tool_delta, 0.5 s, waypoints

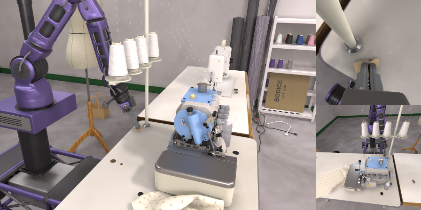R -83 520 1013, 40 91 4, 10 0 -100, 2. Camera 537, 1 38 92, 100 -1 0

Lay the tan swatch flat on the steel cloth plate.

R510509469500499501501
